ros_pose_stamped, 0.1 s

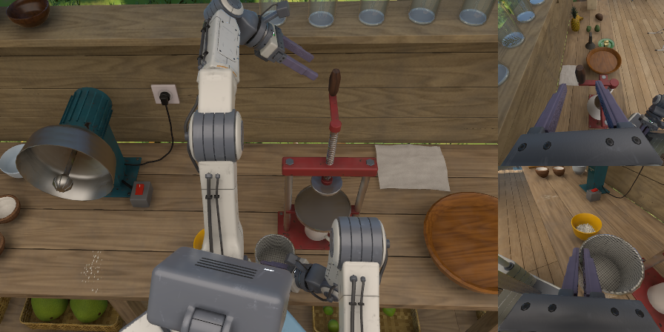R 431 257 158, -29 80 -53, 94 34 0, 7. L 708 407 613, 63 -44 -64, -57 -82 0, 54. Camera 116 -162 1292, 35 50 -79, 78 -62 -5
right_pose: {position: {x: 0.4314, y: 0.2571, z: 0.1575}, orientation: {x: -0.506, y: -0.715, z: -0.277, w: 0.395}}
right_gripper: {position: 0.0066}
left_pose: {position: {x: 0.7076, y: 0.4074, z: 0.6126}, orientation: {x: 0.865, y: -0.270, z: 0.404, w: 0.129}}
left_gripper: {position: 0.0543}

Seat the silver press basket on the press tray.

right_pose: {position: {x: 0.4605, y: 0.2603, z: 0.2094}, orientation: {x: -0.534, y: -0.691, z: -0.299, w: 0.385}}
right_gripper: {position: 0.0000}
left_pose: {position: {x: 0.7075, y: 0.4073, z: 0.6126}, orientation: {x: 0.865, y: -0.270, z: 0.404, w: 0.128}}
